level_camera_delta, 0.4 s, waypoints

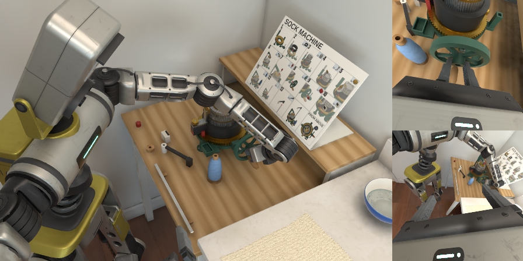R -73 592 307, -13 48 87, 78 -49 39, 110. L 195 943 878, -31 70 64, 90 1 44, 28. Base. Camera 1061, 0 69 72, 100 0 0

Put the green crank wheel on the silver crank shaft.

R500500500500500500500 L483529495500500500472 B500500500
